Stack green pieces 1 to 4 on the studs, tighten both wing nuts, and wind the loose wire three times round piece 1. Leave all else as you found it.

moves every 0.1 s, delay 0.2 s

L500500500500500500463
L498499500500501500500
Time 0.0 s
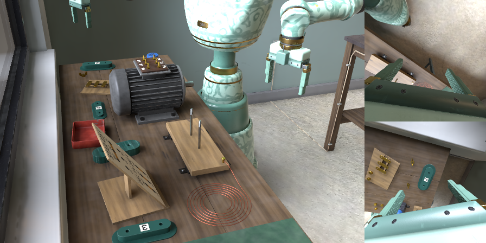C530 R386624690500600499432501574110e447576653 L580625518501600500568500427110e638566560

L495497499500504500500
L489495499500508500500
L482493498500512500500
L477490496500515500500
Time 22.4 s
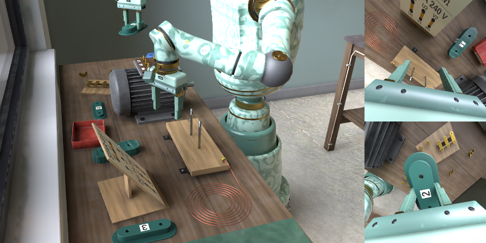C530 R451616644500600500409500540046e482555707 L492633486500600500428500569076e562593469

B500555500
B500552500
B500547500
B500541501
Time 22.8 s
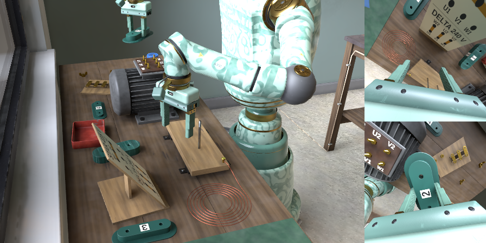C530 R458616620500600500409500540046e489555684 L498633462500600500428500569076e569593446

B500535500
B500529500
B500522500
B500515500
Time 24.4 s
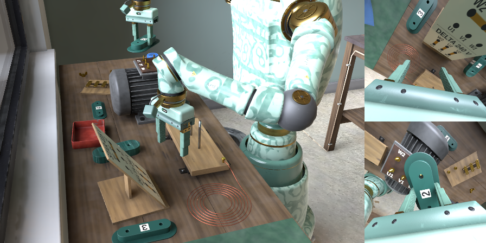C530 R464616599500600500408500540046e494555665 L491639458500600500434500575076e555600436

L467513539500506501500e465515532
L468513539500506500500e466514535
L468513539500506501500e468511537
L467513539500506501500e470508539
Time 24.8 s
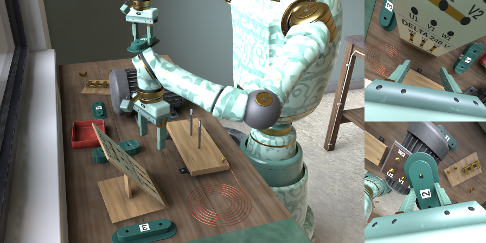C530 R464616599500600500408500540046e494555665 L477645475501600500441500581076e540606450

L467513539500506501500e471505542
L467513539500506501500e473502544
L468513538500506501500
L471511535500505501500
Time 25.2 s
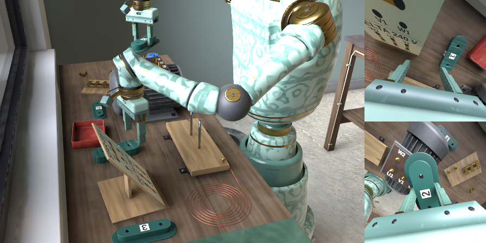C530 R464616599500600500408500540046e494555665 L462651492501600500449501586076e527608468

L475509530500504501500
L483507521500503502500
L490504512500502502500
L495502504
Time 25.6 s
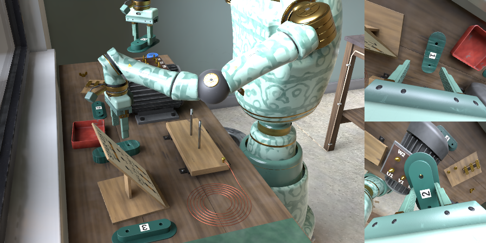C530 R464616599500600500408500540046e494555665 L451656507501600500455501589076e519604484

hold
hold
hold
hold
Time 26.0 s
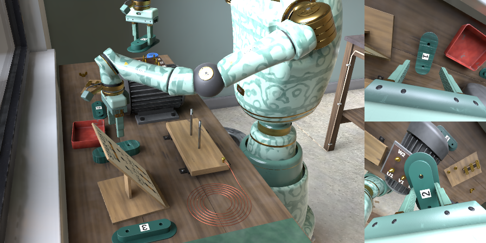C530 R464616599500600500408500540046e494555665 L449657509500600500456500590076e518604486

hold
hold
L501499500
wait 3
L500504500
L500510500
L501518501
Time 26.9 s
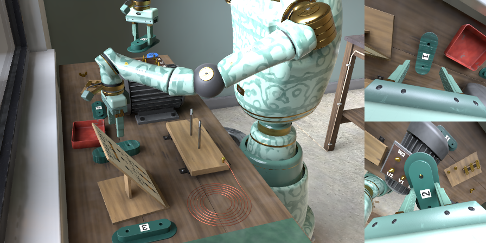C530 R464616599500600500408500540046e494555665 L449657508500600500456500590076e518604486

L501525501
L500526501
L500523500
L500521500
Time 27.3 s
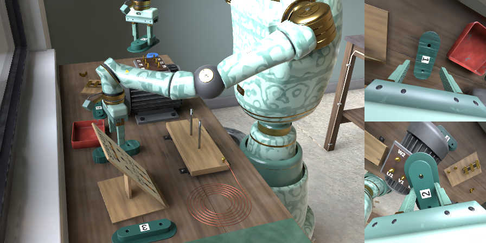C530 R464616599500600500408500540046e494555665 L449667509500600500456500590076e519606489

L501520500
L501516500
L500511500
L500505500
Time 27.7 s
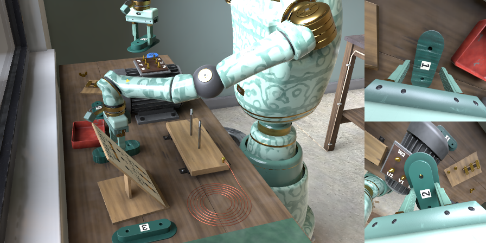C530 R464616599500600500408500540046e494555665 L449675509500600500456500590076e519607492

hold
hold
L500499500500500500460
L500500500500500500460
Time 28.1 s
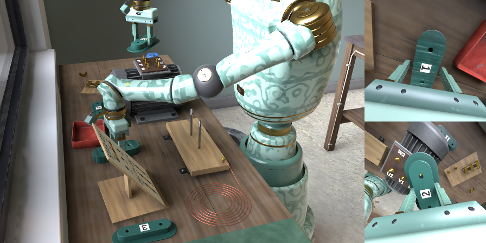C530 R464616599500600500408500540046e494555665 L449677509500600500456500590076e519607493

L500499501500500500460
L501499500500500500490
L501499500500500500490
L501499500500500500490
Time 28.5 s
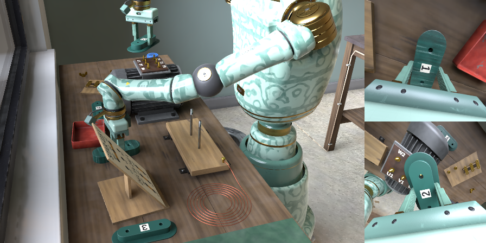C530 R464616599500600500408500540046e494555665 L449677509500600500456500590058e519607493

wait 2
L500494500
L501486500
L503476500500498500500
L506471500500495500500
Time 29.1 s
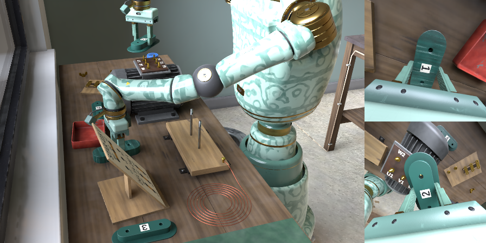C530 R464616599500600500408500540046e494555665 L449675509500600500456500590058e519607492

L512474500500490500500
L518480500500485499500
L522484500500483499500
L522486501500482500500
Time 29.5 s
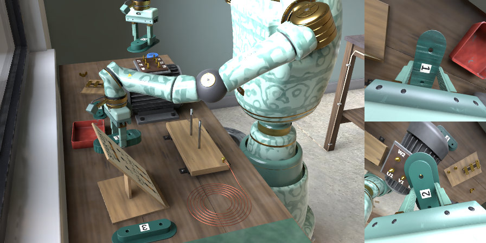C530 R464616599500600500408500540046e494555665 L453665509499600500447500585058e522610484

L522487501501482500500
L522487501501482499500
L522487501500482499500
L521487501500482499500
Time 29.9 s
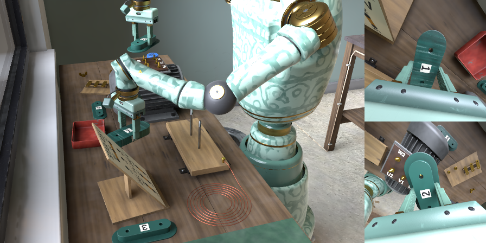C530 R464616599500600500408500540046e494555665 L461659509499600500427499568058e527614476

L521486501500482499500
L521486500500482499500
L522487500500482499500
L522487501501482499500
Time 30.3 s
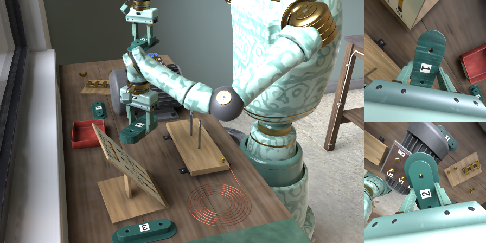C530 R464616599500600500408500540046e494555665 L470654509499600499411500546058e530613469

L522486501501482499500
L521486501500482499500
L521487501500482499500
L522487501500482499500
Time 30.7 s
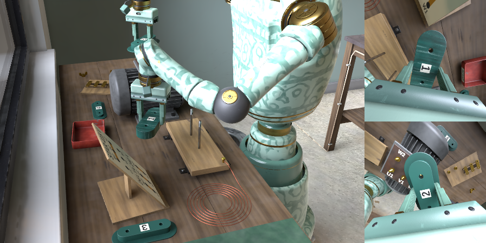C530 R464616599500600500408500540046e494555665 L479648509499600500402499521058e532609461

L522487501500481499500
L522486500500482499500
L521487500500483500500
L519488501500484500500
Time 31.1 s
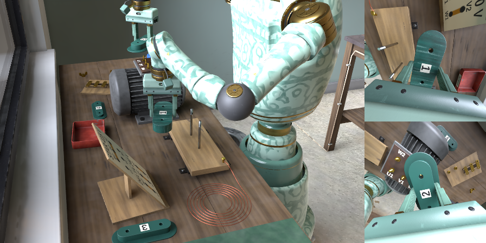C530 R464616599500600500408500540046e494555665 L488643510500600500400500494058e534602454

L514491501501488499500
L508494500500492499500
L504497500e501500499
L502498500500499500500e501503501
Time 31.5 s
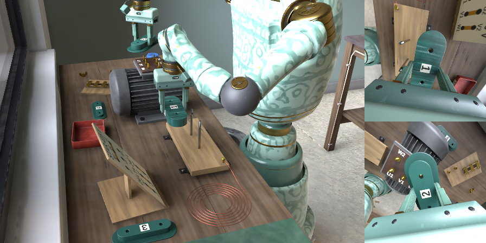C530 R464616599500600500408500540046e494555665 L495639510500600500403500474058e535598450

L501499501e500502500
Le499499500
hold
hold
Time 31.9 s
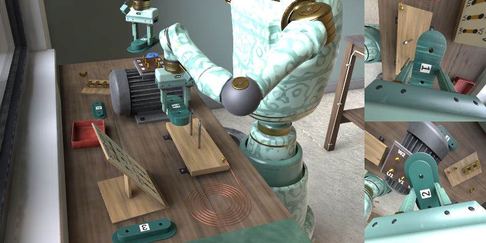C530 R464616599500600500408500540046e494555665 L495639510500600500404500472058e535599450

hold
L506499502
L513500505
L521501508
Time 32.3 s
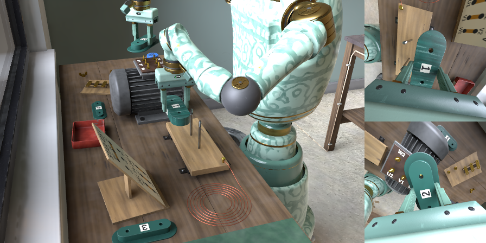C530 R464616599500600500408500540046e494555665 L496639510500600500404500472058e535598450

L528502511
L529503512
L526503510
L517505506e503507501
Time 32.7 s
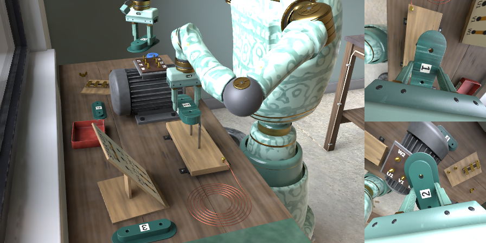C530 R464616599500600500408500540046e494555665 L506640514499600500404499472058e536598449

L508507503
L502507501
L500507500
L500508500
